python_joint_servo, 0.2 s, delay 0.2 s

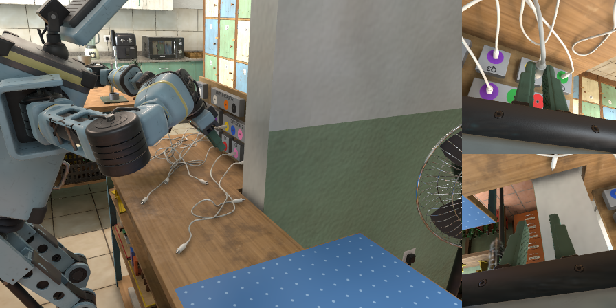R joints 119 75 -81 131 71 -80 57, 482 -330 234, 57 0 -82, 1 100 0, 28. L joints 108 56 -85 119 52 -82 77, 554 280 148, 57 12 -81, -21 98 0, 12. Torso joints 422. Base. Camera 65 -1217 568, 43 83 -35, 89 -45 3
right.servo_j([2.084, 1.313, -1.409, 2.284, 1.237, -1.394, 0.997])
right.gripper.move(0.028)
left.servo_j([1.892, 0.986, -1.491, 2.078, 0.906, -1.425, 1.336])
left.gripper.move(0.012)
torso.move(0.422)
base.move(0.000, 0.000, 0.000)

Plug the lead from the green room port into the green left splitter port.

right.servo_j([2.083, 1.313, -1.409, 2.285, 1.236, -1.393, 0.997])
left.servo_j([1.906, 0.854, -1.462, 1.697, 1.022, -1.222, 0.944])
left.gripper.move(0.000)
